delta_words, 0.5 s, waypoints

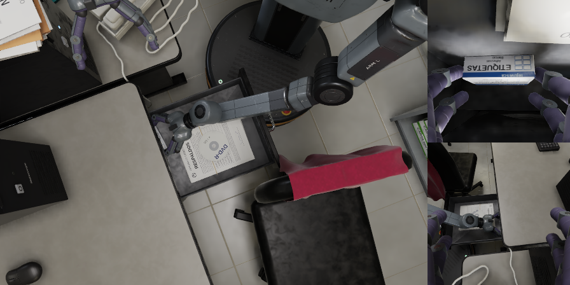R -232 777 277, 17 73 -66, -96 -3 -27, 151, tips 22 -87 176, 22 87 176, -22 87 176, -22 -87 176. L -228 1305 108, -75 60 -30, 37 0 -93, 100, tips 22 58 176, 22 -61 176, -22 -58 176, -22 59 176. Camera 1350, -1 100 7, 100 1 0

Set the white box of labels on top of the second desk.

R right 0 L left 8 down 1 near 3 tipaway 0 close 25t500491500i500525498m500526498r500474498
